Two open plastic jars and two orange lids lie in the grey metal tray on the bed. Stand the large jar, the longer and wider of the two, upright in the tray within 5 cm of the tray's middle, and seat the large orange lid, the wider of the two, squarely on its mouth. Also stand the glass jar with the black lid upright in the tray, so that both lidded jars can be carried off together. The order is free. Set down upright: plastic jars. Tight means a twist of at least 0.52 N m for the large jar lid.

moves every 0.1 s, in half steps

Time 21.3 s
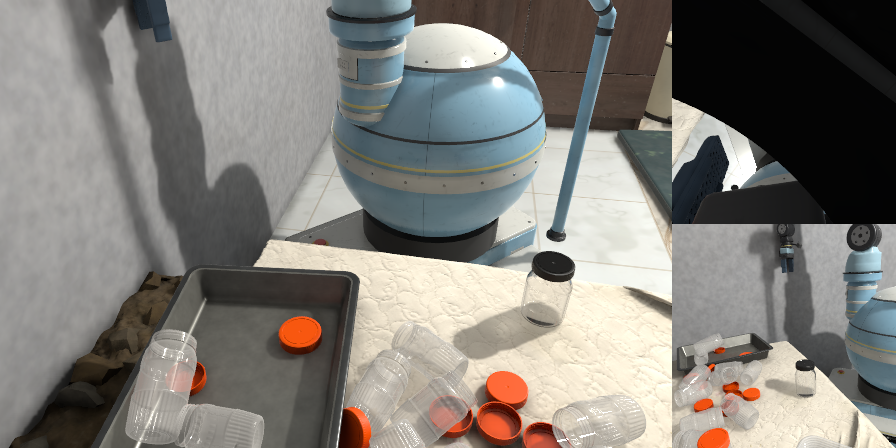C535 R411569501500600500447500585094e466416526

R500498500500500500490
R503504488498496501500
R508514471496492505500
R513526448496484508500
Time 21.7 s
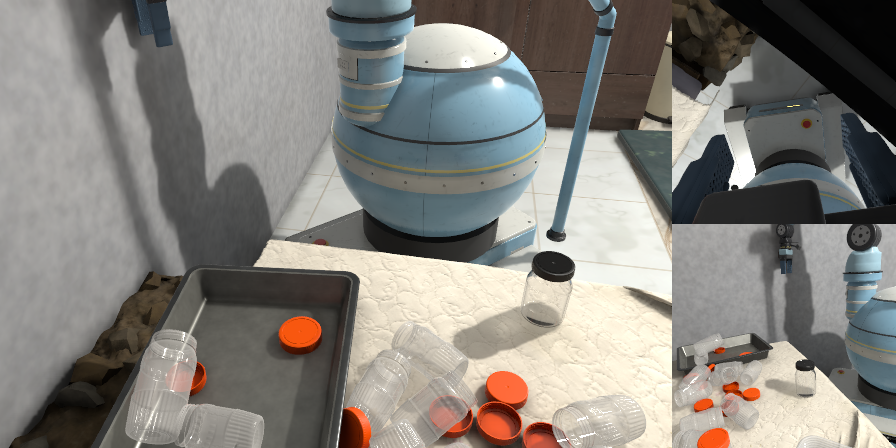C535 R412571497497600498443500582084e465417525

R517540427493478510500
R521548412490474513500
R522550406491472514500
R522550403491472514500
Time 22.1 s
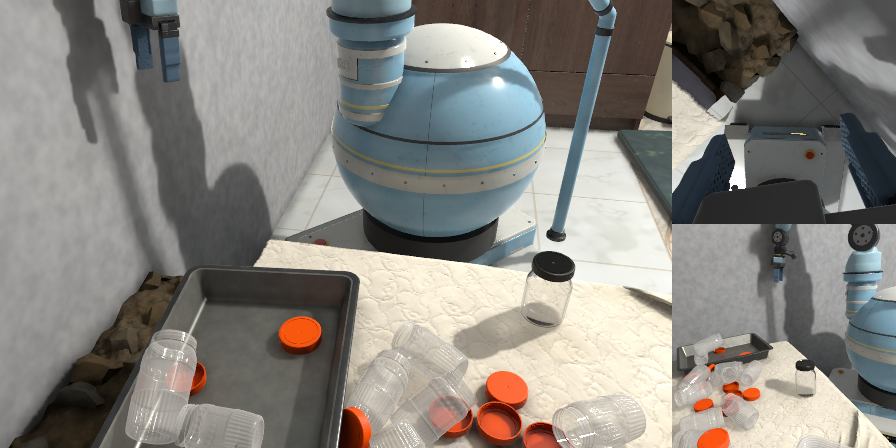C535 R416582478489599491428498569084e460422514

R524552402489470516500
R523550405489470516500
R524550402491472514500
R524550402491472514500
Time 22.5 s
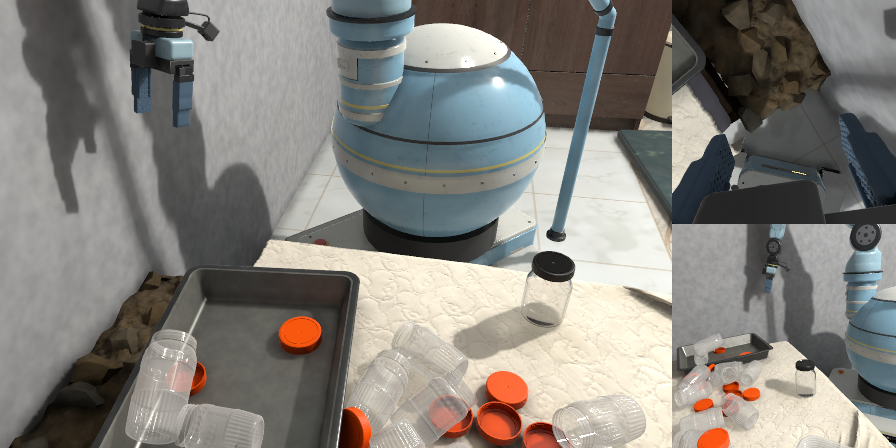C535 R420592459482597483417495555084e457430496

R524552402488470514500
R523550405488470514500
R523550405491472514500
R525550401489472516500
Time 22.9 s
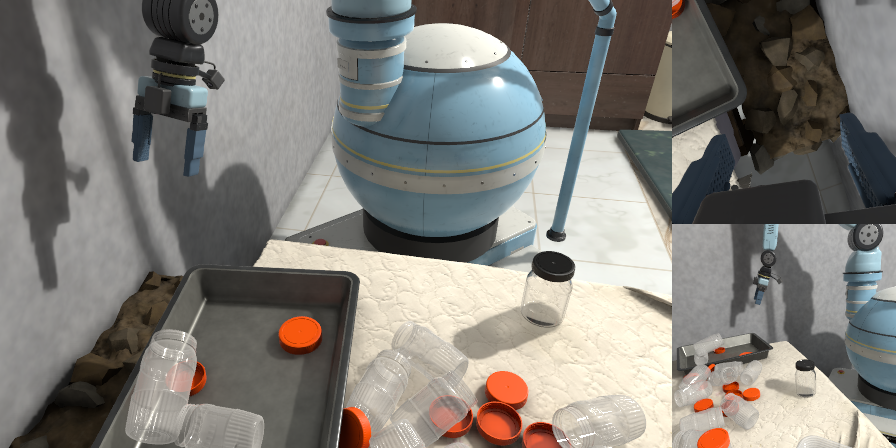C535 R426605436477593470407488534084e459441476

R525550404489472516500
R525550404491472514500
R524550402491470514500
R525550404489470516500
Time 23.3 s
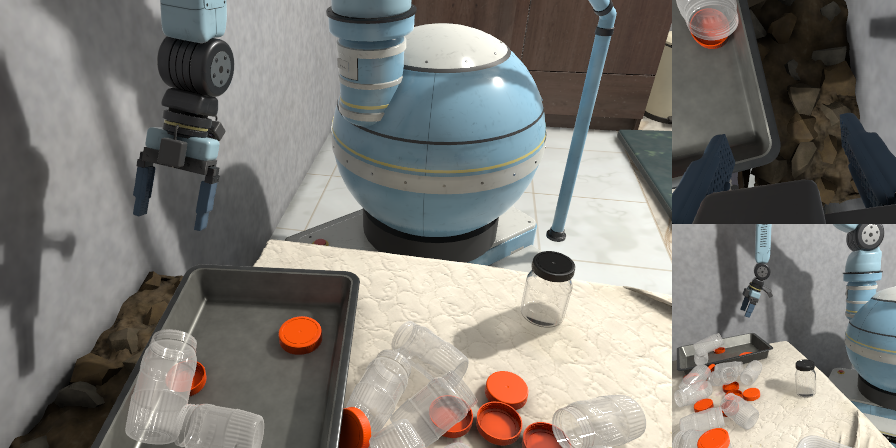C535 R431617414475587459403479514084e464455459

R525548404488472514500
R526548405490472513500
R524546409491474514500
R521538424491478512500
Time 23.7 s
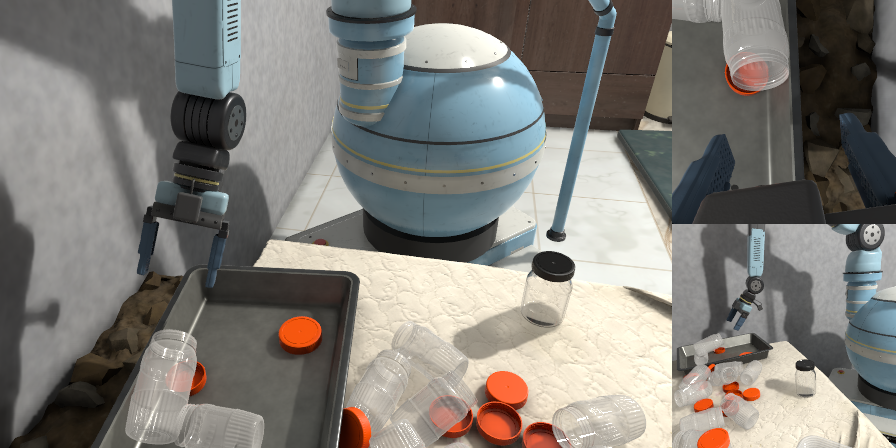C535 R436627394476582448405470496084e469470445

R513526445494484509500
R507514470496490505500
hold
R500498500
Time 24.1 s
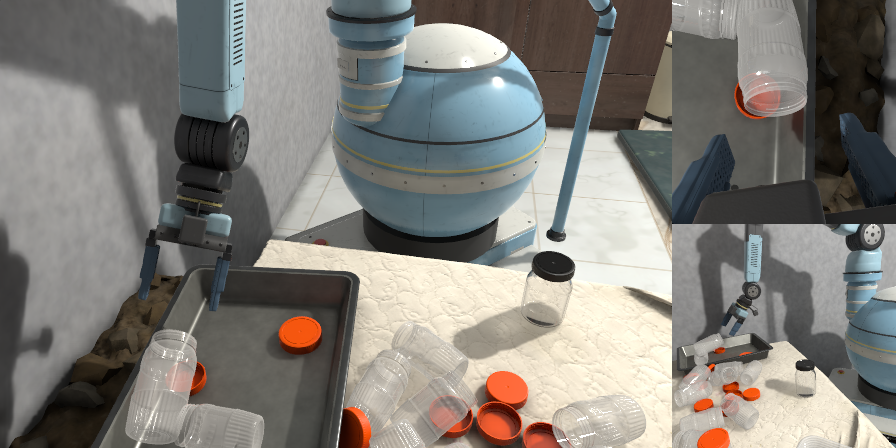C535 R437631388477580444406467491084e471476441

hold
hold
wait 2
R501494502
hold
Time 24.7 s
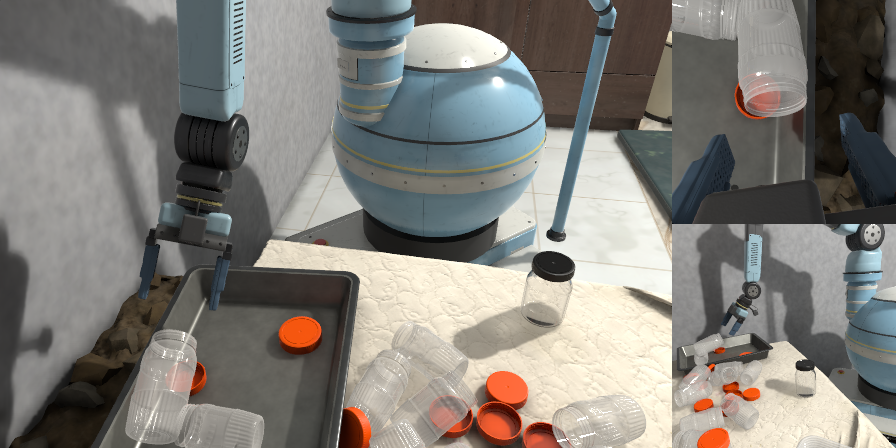C535 R437630389477580444406467491084e471476441

hold
hold
R501508484502500503500
R499522466502502506500
R499536446504502509500
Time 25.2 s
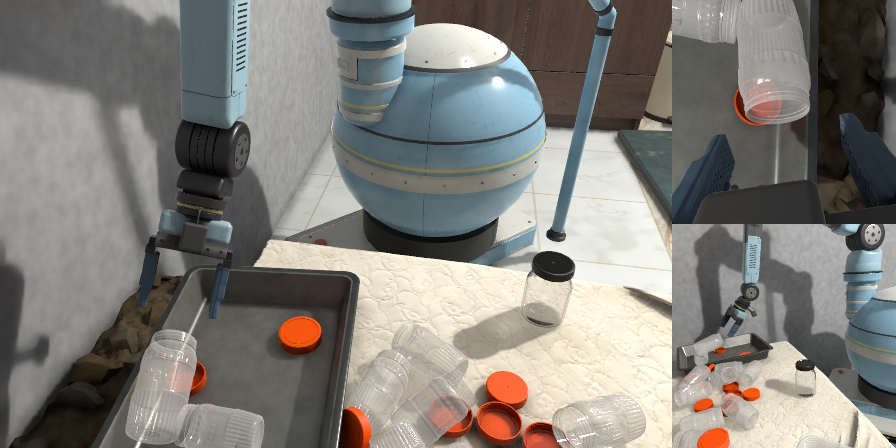C535 R437633385475580445407465491084e474479439

R496542438506504511500
R497540440504502509500
R494534452502502506500
R491528462
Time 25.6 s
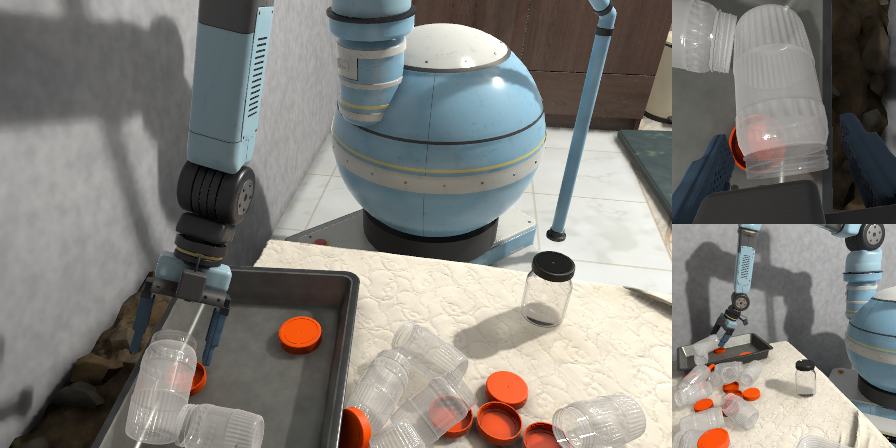C535 R436642373469580448409460492084e483491431

R494522469
R495510484
hold
R500496500
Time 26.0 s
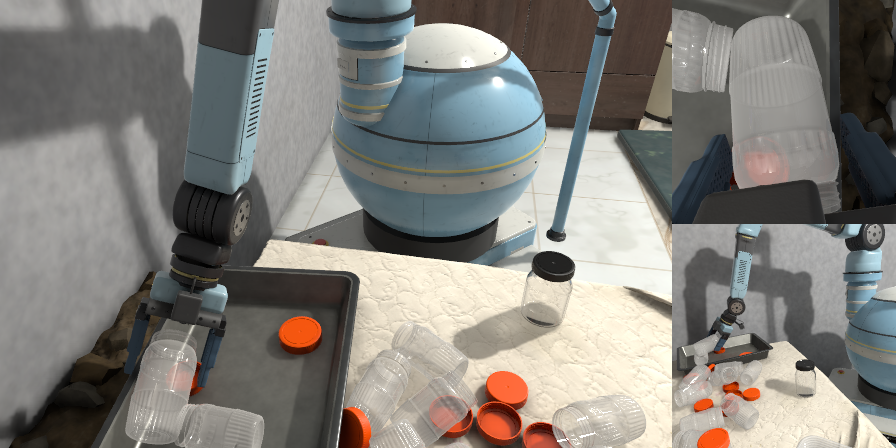C535 R435645369469580449409459492084e483495429

R500496500500500500496
hold
hold
R503498500500500500496
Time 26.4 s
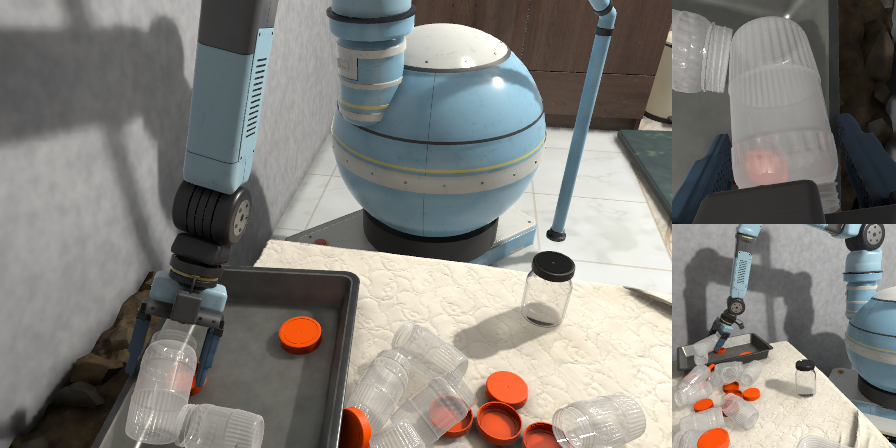C535 R435645369469580449409460492077e483495429

hold
R500496500500500500496
hold
R500496500498500501496
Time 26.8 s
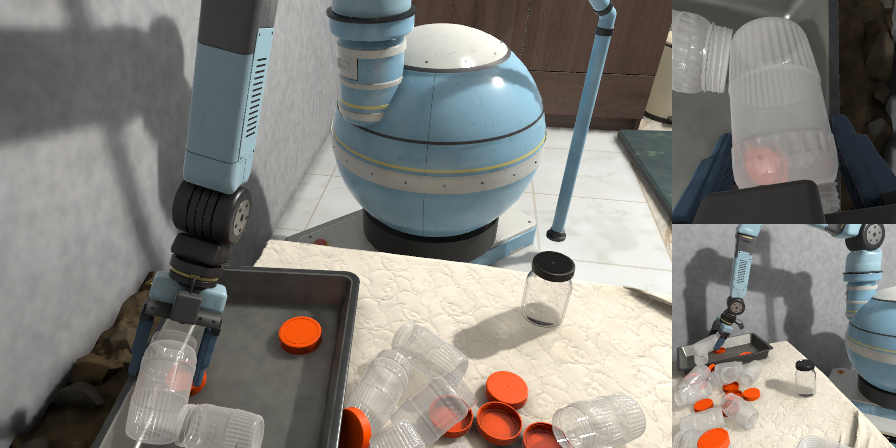C535 R435645368469580449409460492072e483495429

hold
R501498502500500500496
hold
hold
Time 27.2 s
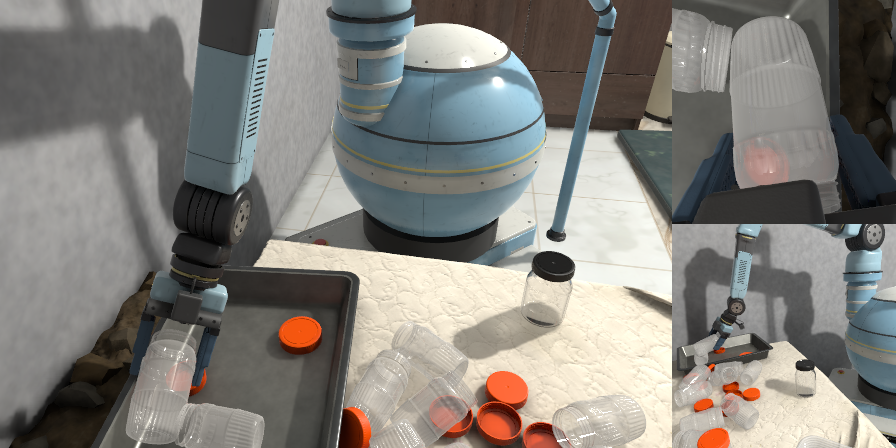C535 R435645369469580448409459492070e483495429

R500494500501500502506
R501476502
R504454502500500500500
R509430506
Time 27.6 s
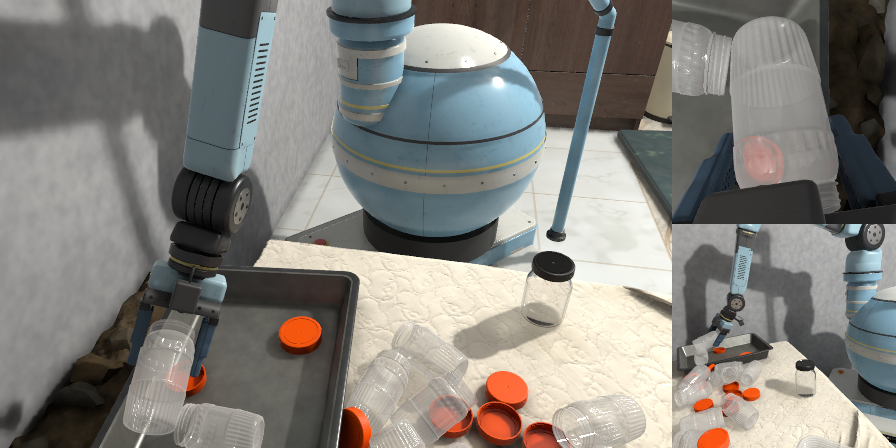C535 R435641369469580449409459492069e484491430

R519418508
R534424519511498502500
R547444529524496502500
R563464537532494503500
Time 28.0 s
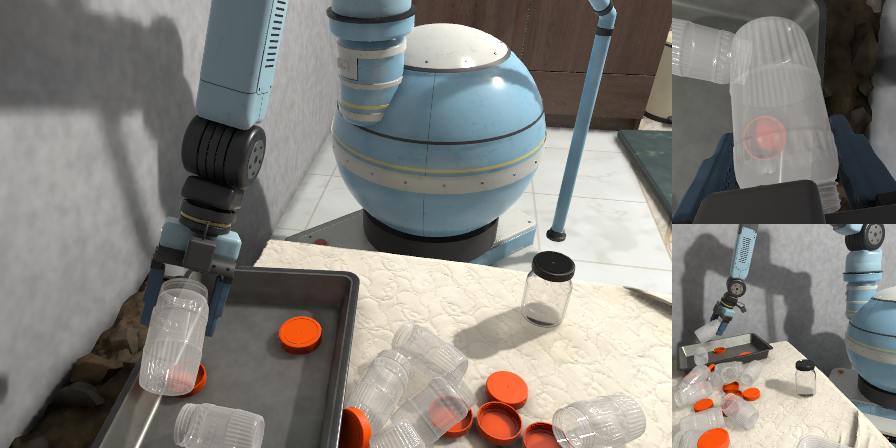C535 R444625374469585457410460485069e492476435

R574478545536494505500
R580486550538494504500
R580488550538494504500
R580488550539494505500
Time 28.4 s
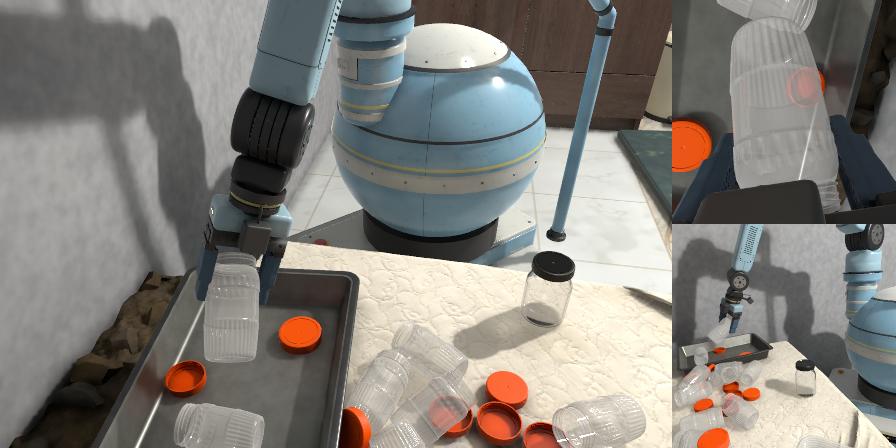C535 R460622384468593479412463471069e512471436

R583488550539494505500
R583488550539494505500
R581488551538494504500
R581486551538494504500
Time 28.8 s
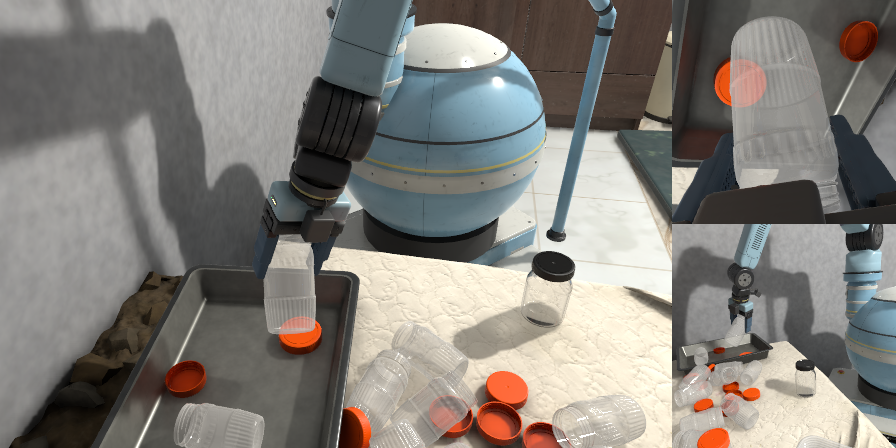C535 R478620394466594504415470457069e531470439

R580484550539494505500
R582484549539494505500
R582486549538494504500e560512510
R580484550538494504500
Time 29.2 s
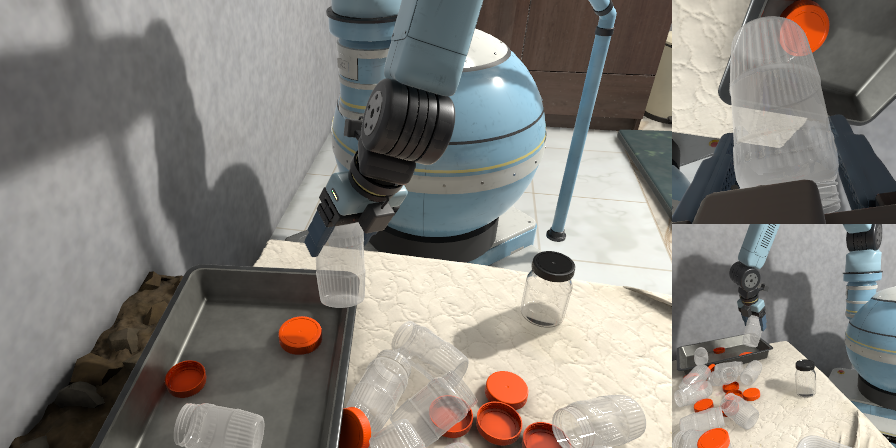C535 R495617405462588528418481446069e544471441

R580484550538494504500
R579484548538494504500
R577488545538494504500
R567502539534494505500
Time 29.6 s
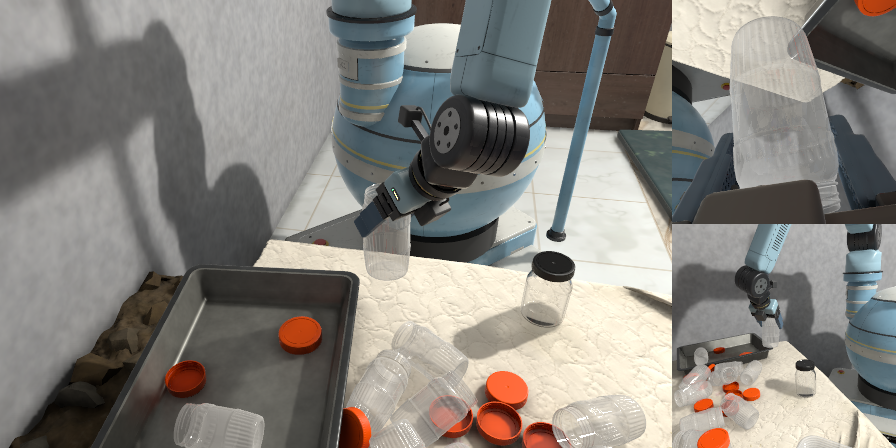C535 R511615415458576548421495439069e553474443

R553524533528496504500e534552489
R534552522517498502500e526564481
R517574510e514568475
R505574504e505562476
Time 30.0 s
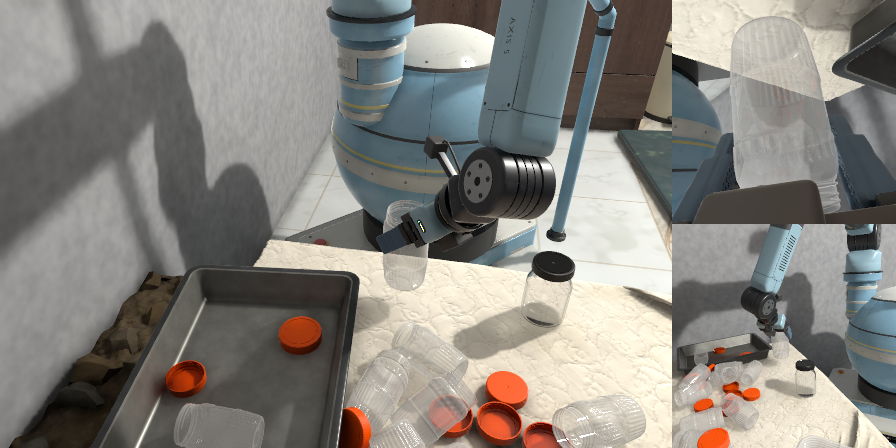C535 R518627418455570556422500438069e559487439

R501562502e503552480
R500542500499500498500e500536487
R500526500e501524492
R500510500
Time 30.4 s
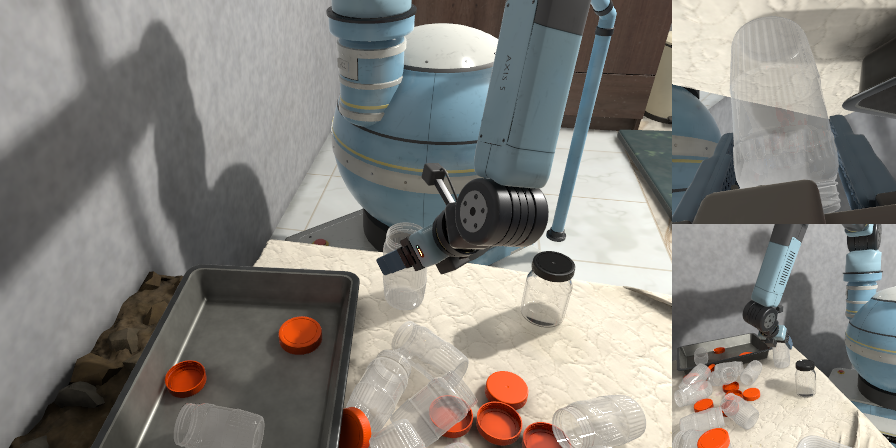C535 R518636419456571556422500438069e559496436

hold
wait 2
R501498502500500500519
hold
hold
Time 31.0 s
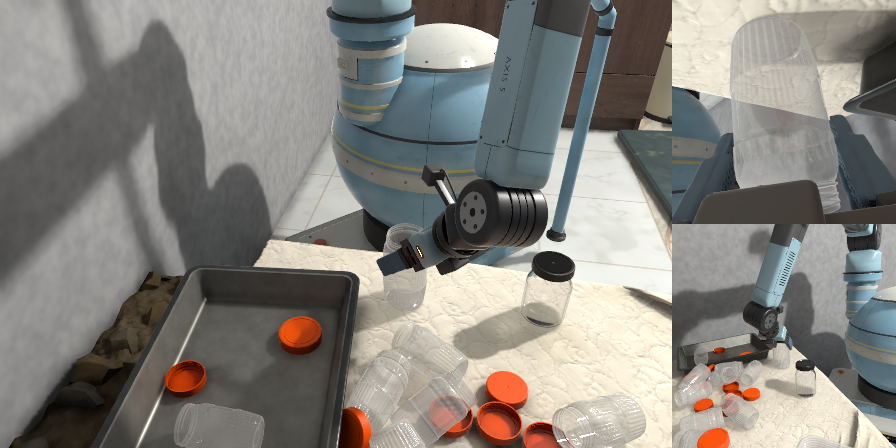C535 R518636419456571555422500438074e559496436

hold
hold
hold
R500486500
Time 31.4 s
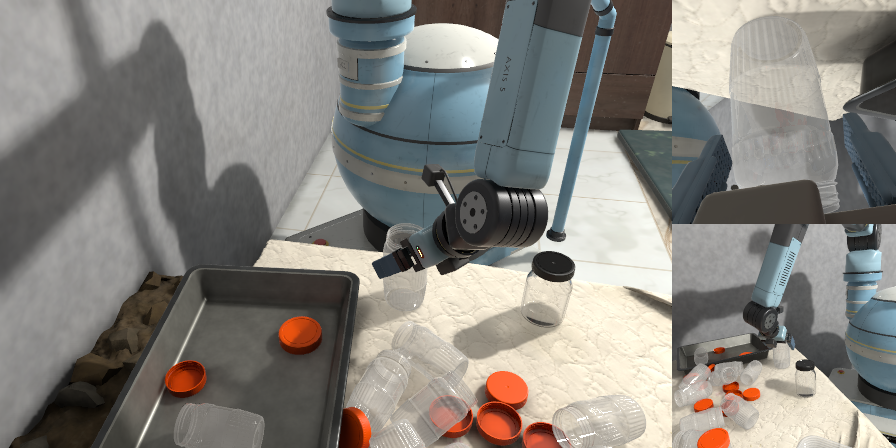C535 R518636419456571555422500438088e559496436

R500466500
R499438498
R497412500
R488410494498496497500
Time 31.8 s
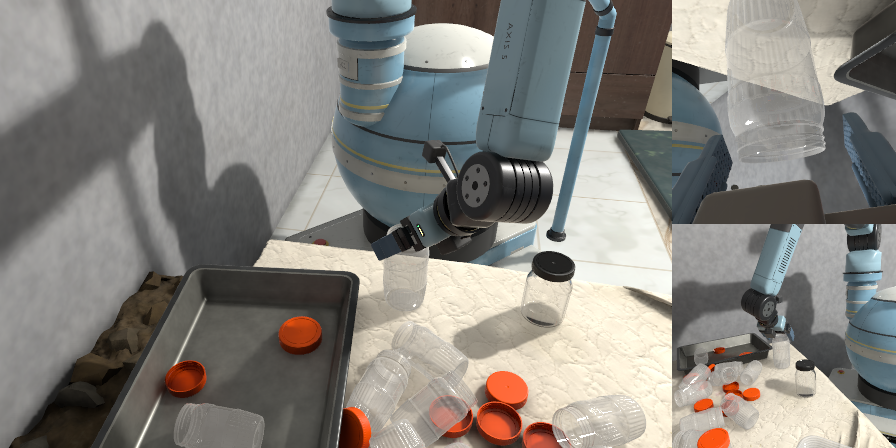C535 R518624418456571555422500438088e558486439

R474432485493490490500
R460464477488486481500e461444512
R454488472485480476500e449454506
R448502471484478475500e436462498
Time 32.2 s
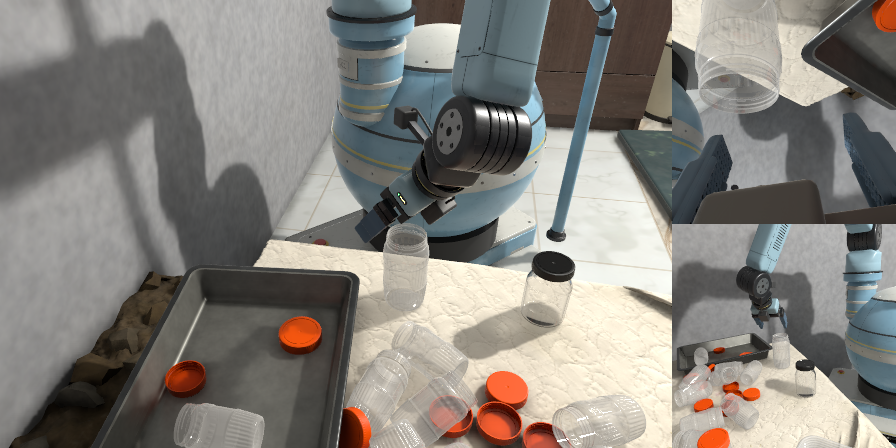C535 R510615414460580545429504430088e550472442

R446508468482478473500
R445512467481478474500
R446510468481478474500
R446510468482478473500
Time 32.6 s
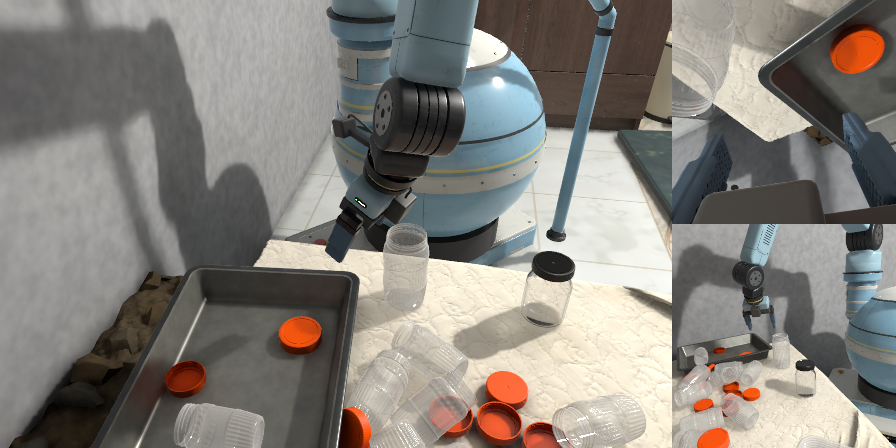C535 R498618407471592527443506418088e532466441

R443510468482478473500
R446510468481478474500
R450510470480478473500
R457516473481478472500
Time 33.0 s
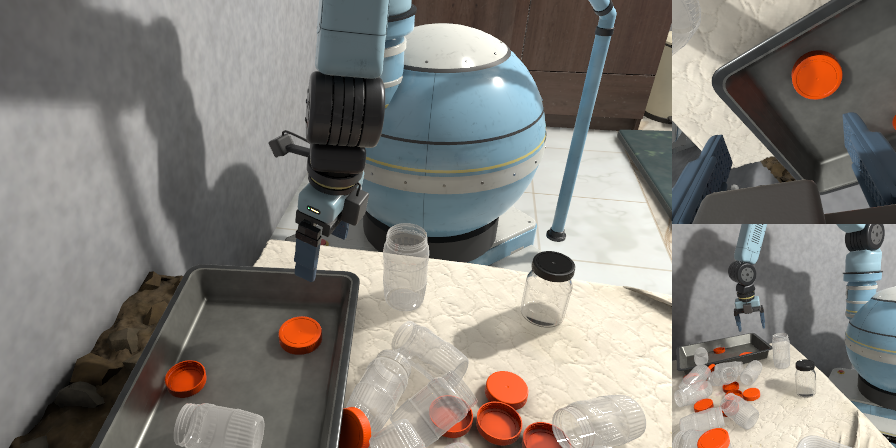C535 R487620400486598511458504409088e507463441

R462524476482478473500
R470542480484482479500
R474568485
R483578490
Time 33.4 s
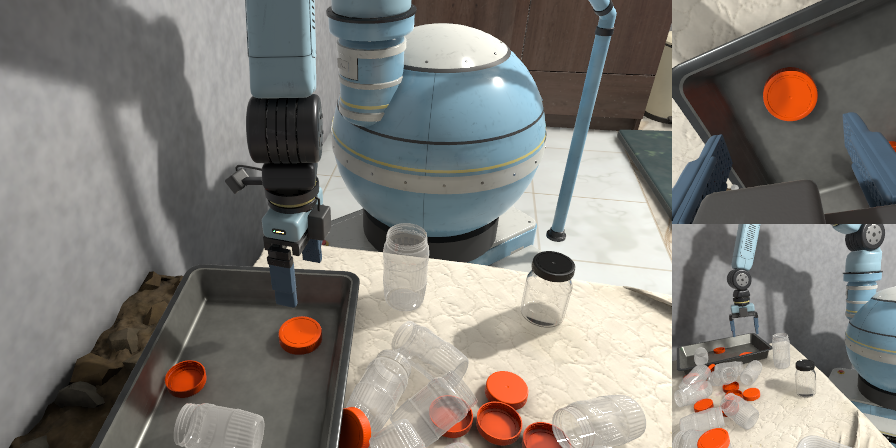C535 R479630396500600500470500405088e484470441

R492562496
R497536500500500500500
R501514502
hold
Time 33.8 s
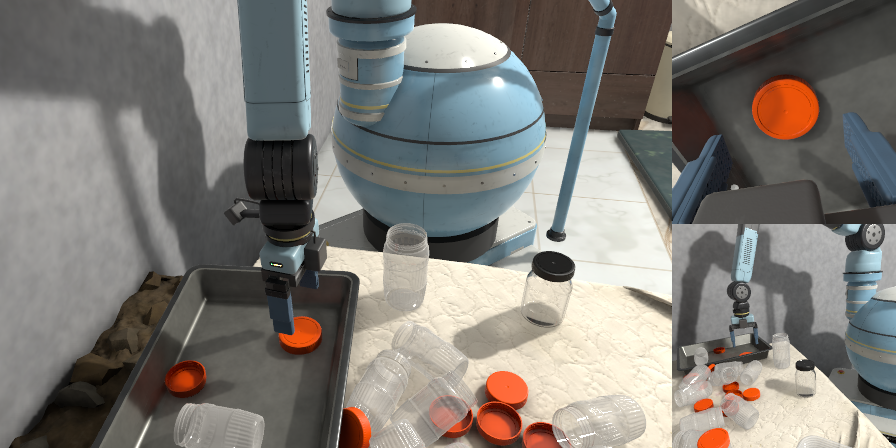C535 R478640395500600500470500405088e482478437

hold
R500516500500500500496
R499536498
R499552498
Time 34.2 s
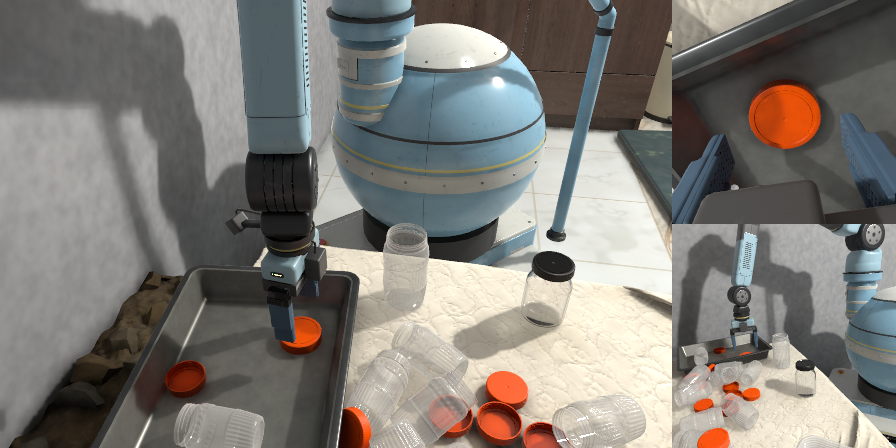C535 R478645395500600500470500405084e482481435

R500552500
R501546502
R500532500
R500516500
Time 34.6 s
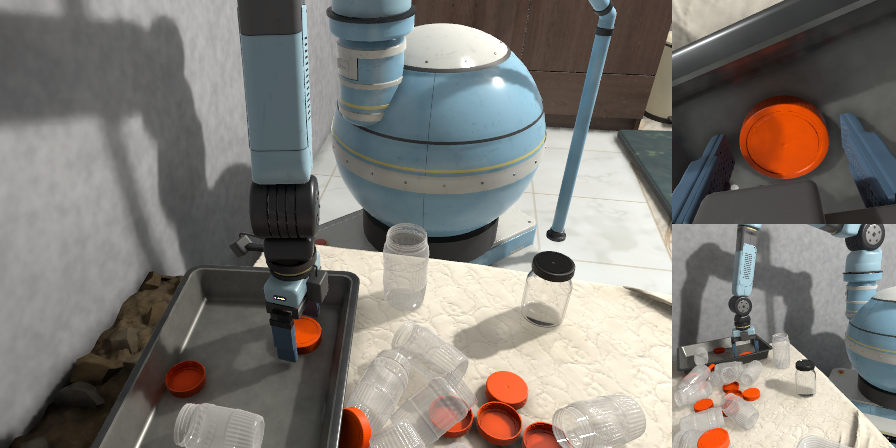C535 R478655395500600500470500405084e481490432

hold
hold
R500498500500500500460
R500498500500500500460
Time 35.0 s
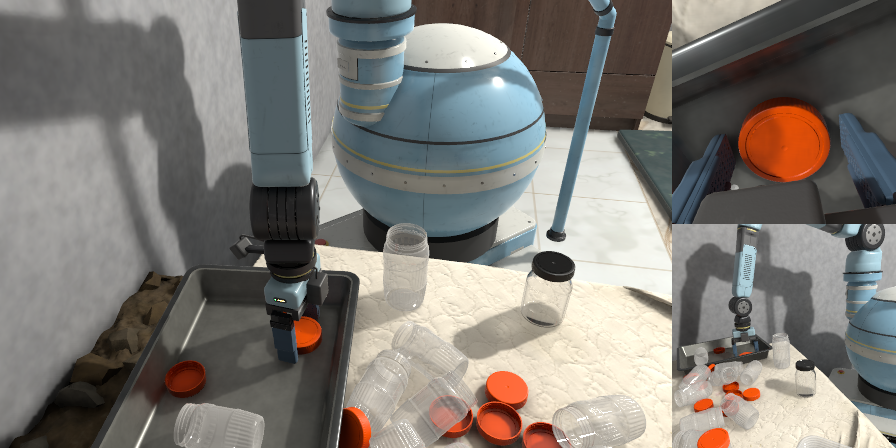C535 R478655395500600500470500405078e481491431

R500496500500500500460
R503496500498500501460
R501498502500500500460
R500498500500500500490
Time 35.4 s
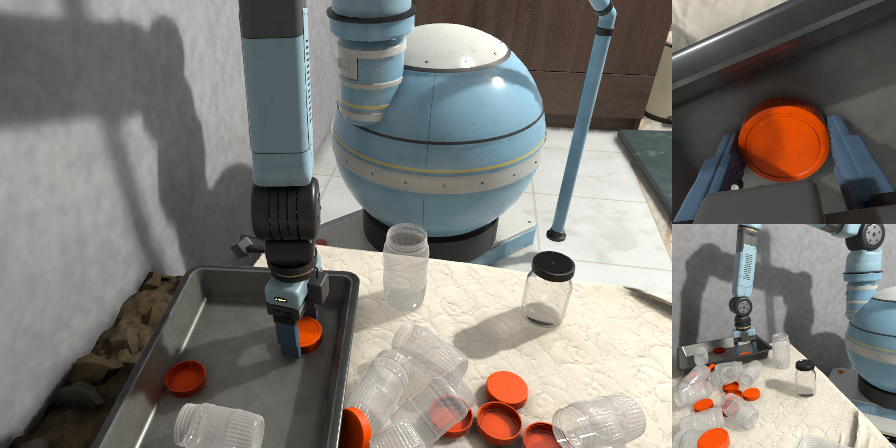C535 R478655395500600500470500405065e481491431

R500494500500500500490
R503478500500500500490
R500458500500498500500e506466511
R500436500500486500500e503448520
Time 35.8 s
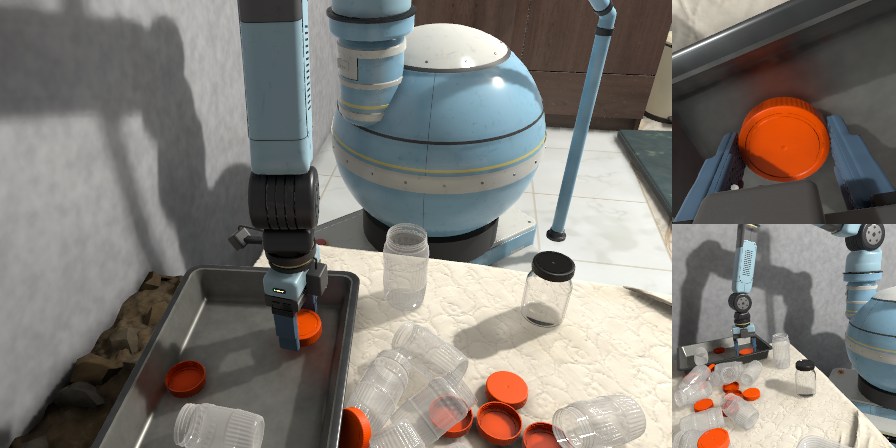C535 R478649395500600500472500404065e482487433

R500422500500472500500
R500414500500464500500
R501412502500462500500
R505416504500462500500
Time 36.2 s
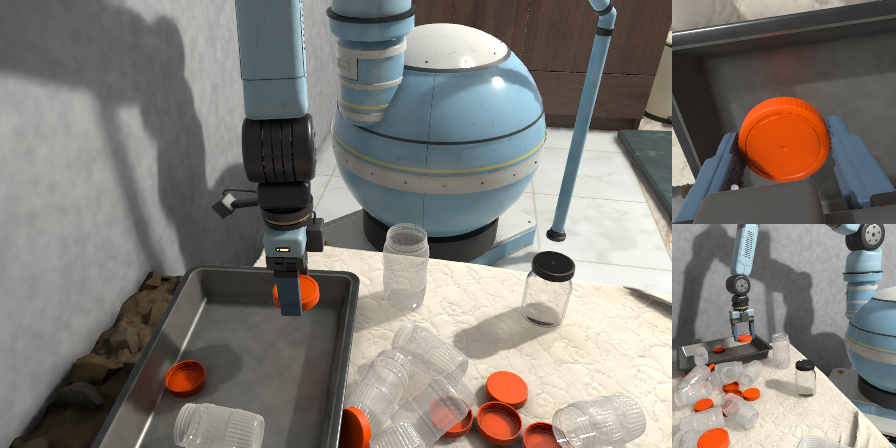C535 R478631395500600500498500400065e480473440

R513424508500462500500
R521434512500464500500
R532444516502464499500
R542458523502462499500
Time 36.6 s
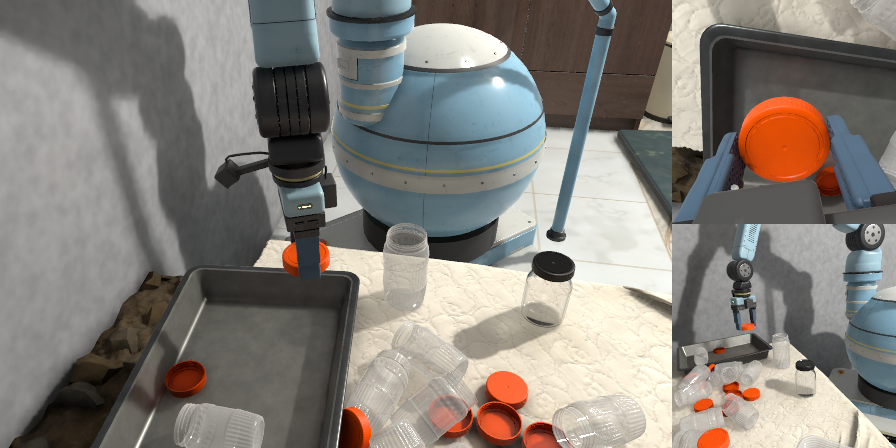C535 R483618398500600500525500403065e479461447

R552468529500462500500
R565478533500462500500
R572488539500462500500
R576492541500462500500e551482501
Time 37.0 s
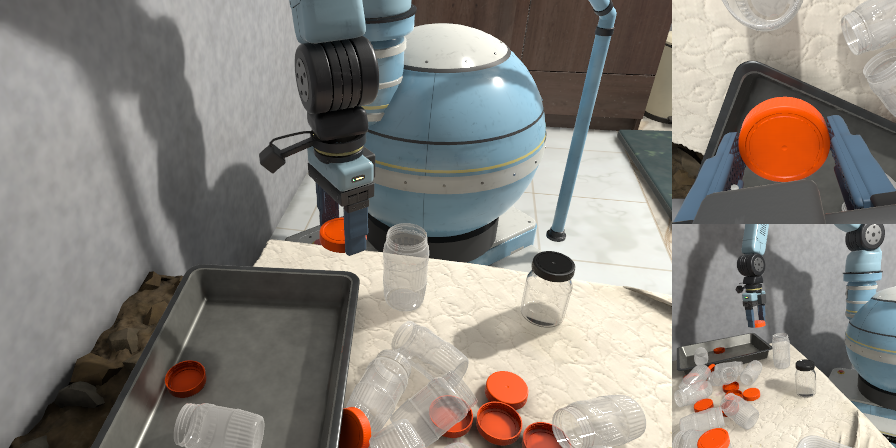C535 R497615405500600499552499414065e485455450

R576494541500464500500
R577494539500464500500
R575496539502464499500
R565500536502466499500
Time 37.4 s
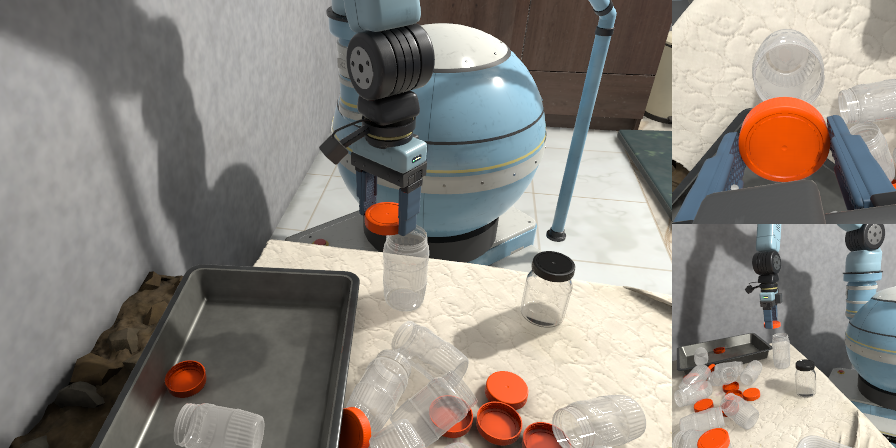C535 R513614413500600500573500431065e496452450

R552508529500472500500
R533520517500484500500
R517528510
R505520504
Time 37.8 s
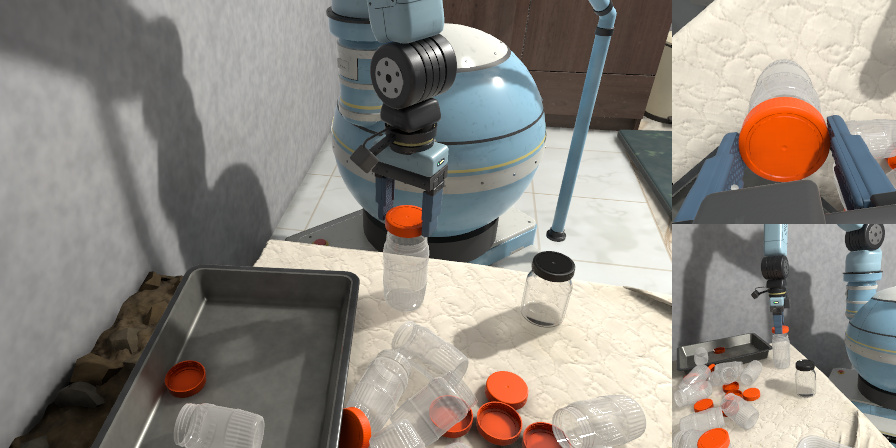C535 R519619417500600500579500439065e502454448

hold
hold
hold
R500502500
R500512497498500501500
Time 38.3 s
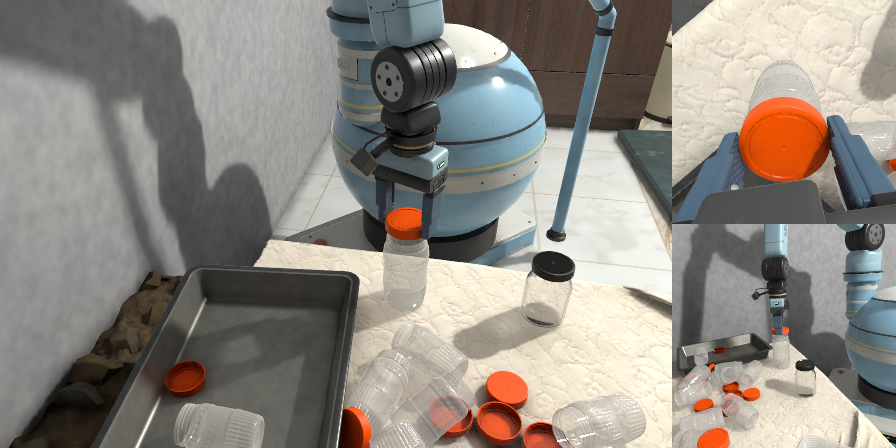C535 R519620417500600500579500439065e503455447

R500518497
R499518498
R497512500
R502506499
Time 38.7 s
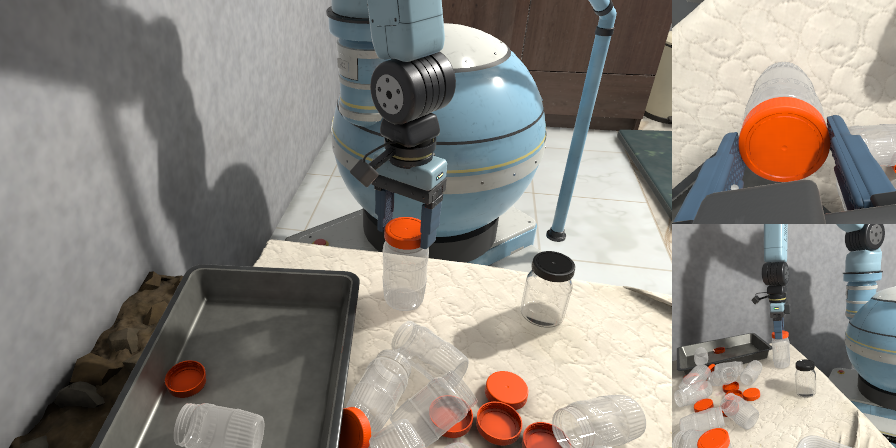C535 R519624416500600500579500439065e505458445

R503502500
hold
hold
R500502500500516500500
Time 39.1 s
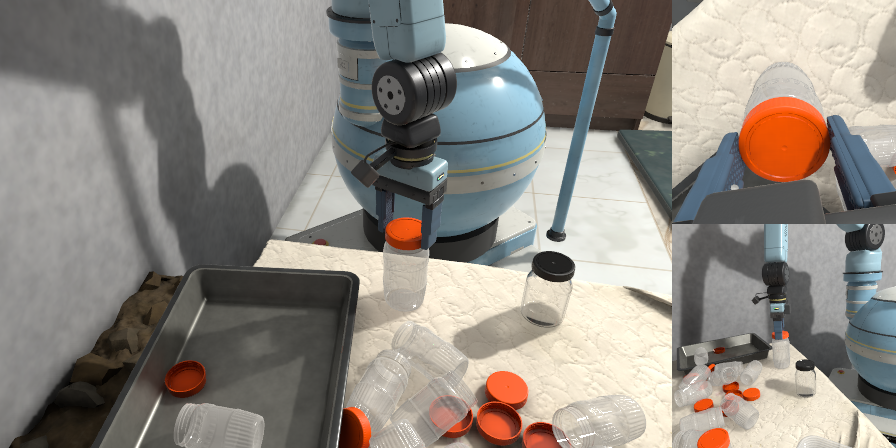C535 R519624416500600500578500438065e506458444

R500504500500546500500
R500506500500568500500
R501508502500574500500
R500508500500576500500
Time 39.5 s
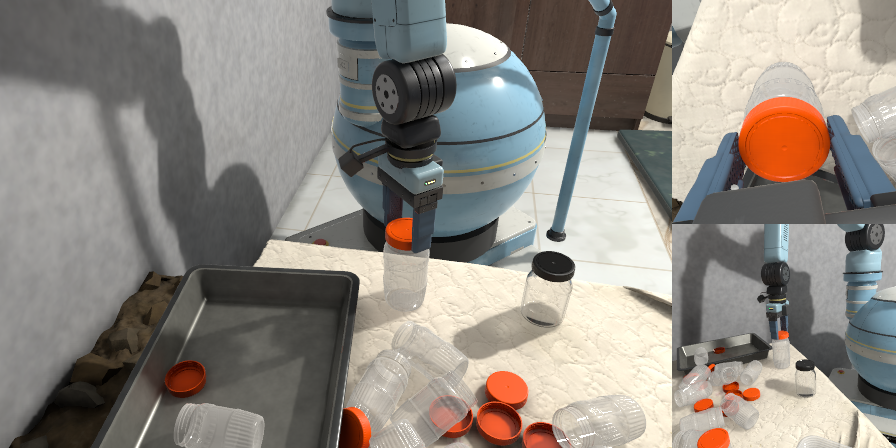C535 R519624416500600500541500409065e509458444

R500508500500576500500
R500508500500576500500
R500508500500578500500
R500508500500578500500
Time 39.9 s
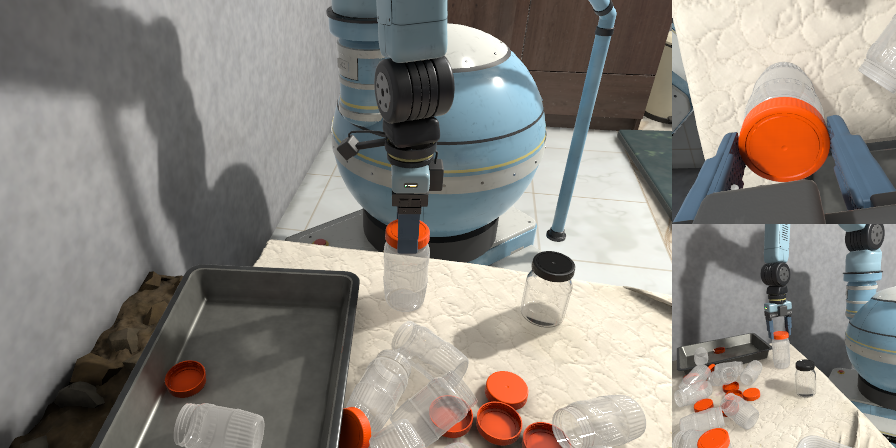C535 R519624416500600500486500401065e514458445

R500508500500576500500
R500508500501576502500
R501508502501576502500
R500508503500576500500
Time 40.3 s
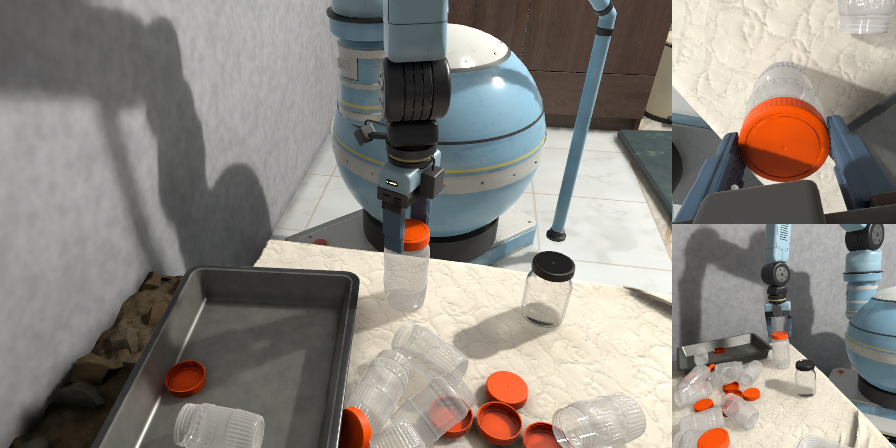C535 R520624416500600500437500423065e518458445

R498508501500576500500
R498508501501576502500
R501508502501576502500
R501508502500578500500
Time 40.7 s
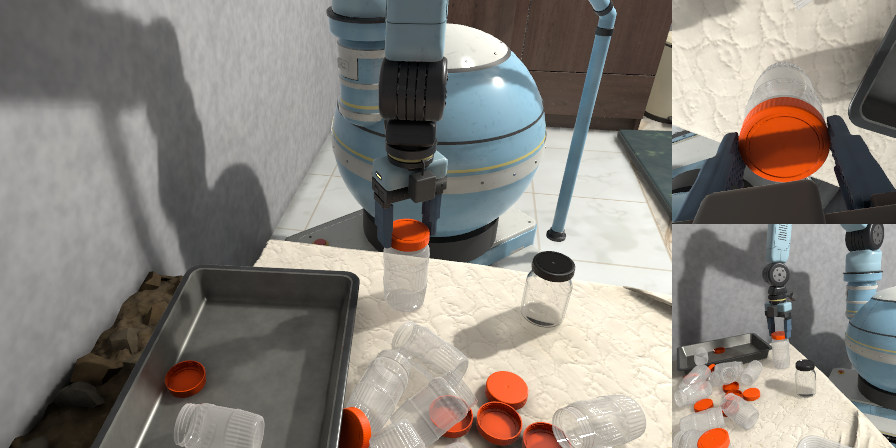C535 R519624416500600500405500468065e522458445

R500510500500578500500
R498510501501576502500
R498508501501576502500
R498508501501576502500
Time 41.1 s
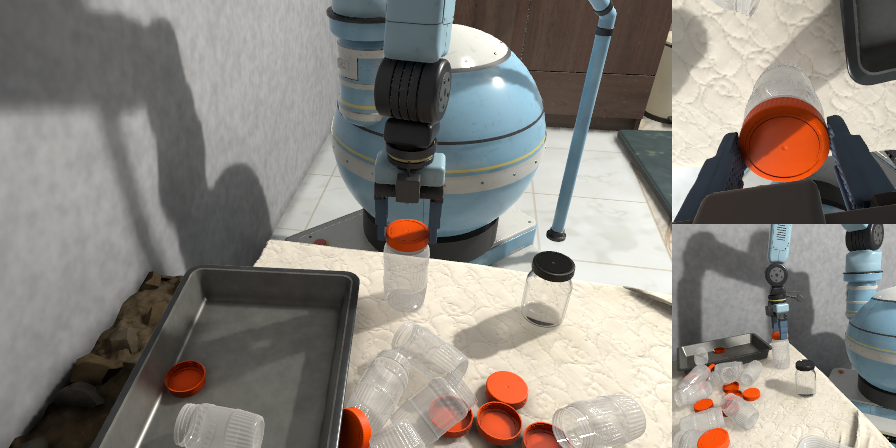C535 R520624416500600500403500523065e526458445

R498508501501576502500
R498510501500576500500
R498510501500578500500
R498508501501578502500
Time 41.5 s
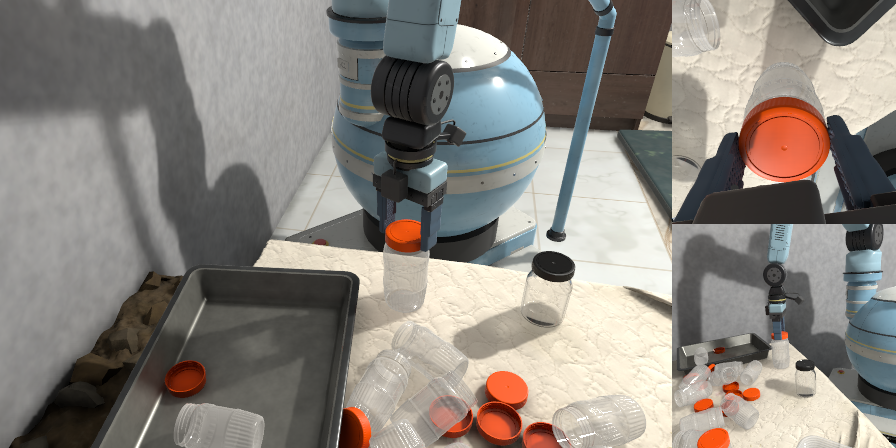C535 R519624416501600499430501571065e531459446

R500508503503576500500
R501508504502576499500
R500510503502576499500
R500508503503576500500
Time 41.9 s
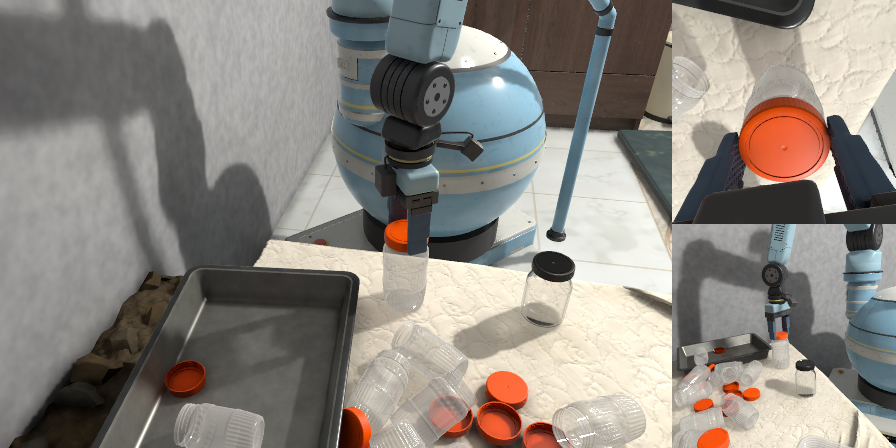C535 R519625416501600499471501596065e538460446

R500508503503576500500
R501508504502576499500
R499508506502576499500
R501510504503576500500
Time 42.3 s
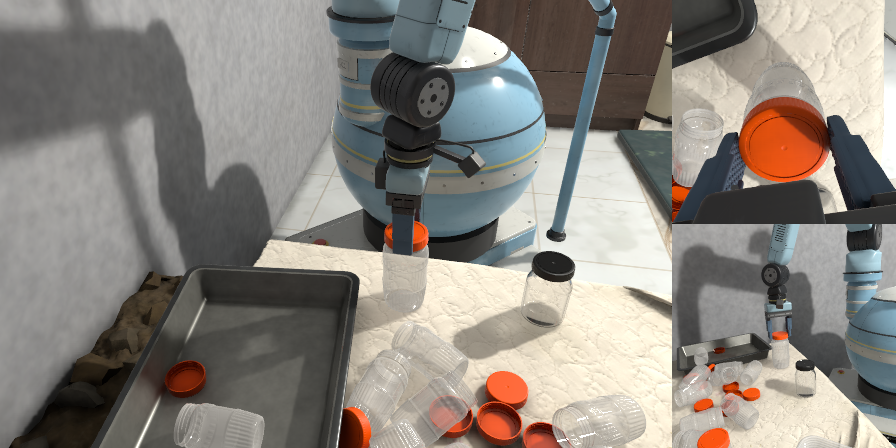C535 R519625416501600499532501595065e546462447

R501508504503576500500
R501508504503576500500
R501508504502578499500
R501510502502578499500
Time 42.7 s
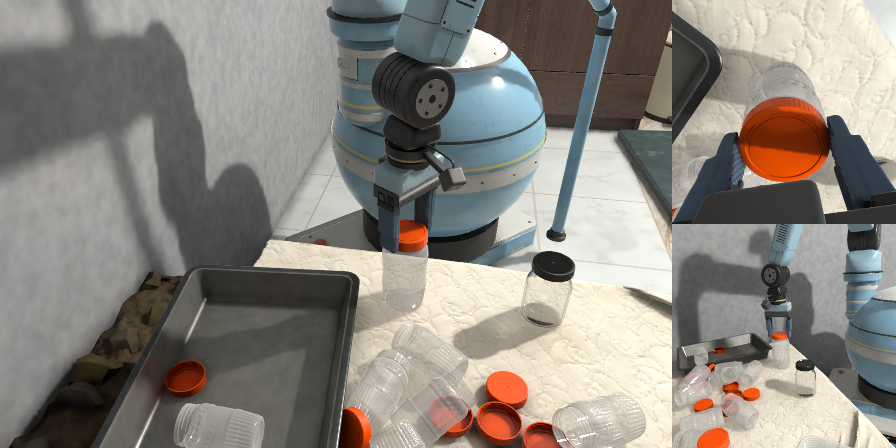C535 R519625416500600499578500563065e554465449

R501510502502576499500
R501508502500576500500
R501508502500576500500
R502508503502576499500
